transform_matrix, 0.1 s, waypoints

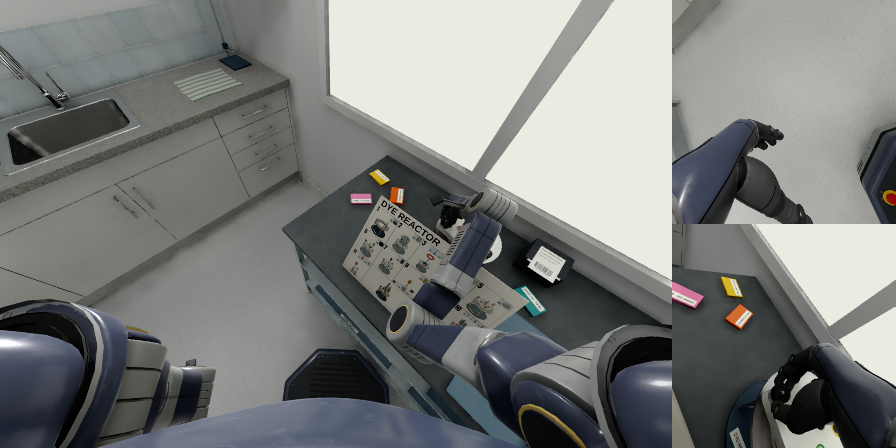R 535 -326 982, 0 1 -100, 97 -25 0, 17, tips 14 32 124, 24 64 125, 6 63 124, -10 40 59, -21 39 54. L 29 467 594, -38 -44 -81, -38 -73 57, 96, tips 15 12 123, 21 -106 124, 4 -106 125, -13 -107 122, -28 -104 102. Base. Camera 104 4 1571, 57 2 -82, 4 -100 0
right matrix: 0.246 0.969 -0.001 0.535 0.969 -0.246 0.008 -0.326 0.007 -0.003 -1.000 0.982; gripper: 0.017; thumb: 0.014 0.032 0.124; index: 0.024 0.064 0.125; middle: 0.006 0.063 0.124; ring: -0.010 0.040 0.059; little: -0.021 0.039 0.054
left matrix: 0.841 -0.381 -0.383 0.029 -0.529 -0.725 -0.441 0.467 -0.110 0.574 -0.812 0.594; gripper: 0.096; thumb: 0.015 0.012 0.123; index: 0.021 -0.106 0.124; middle: 0.004 -0.106 0.125; ring: -0.013 -0.107 0.122; little: -0.028 -0.104 0.102
base: 0.000 0.000 0.000

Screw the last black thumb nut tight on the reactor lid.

right matrix: 0.647 0.763 -0.001 0.536 0.763 -0.647 -0.002 -0.326 -0.002 0.000 -1.000 0.983; gripper: 0.002; thumb: 0.018 0.057 0.114; index: 0.022 0.050 0.121; middle: 0.006 0.053 0.120; ring: -0.010 0.041 0.058; little: -0.021 0.040 0.052
left matrix: 0.843 -0.376 -0.384 0.029 -0.526 -0.724 -0.446 0.467 -0.111 0.578 -0.809 0.594
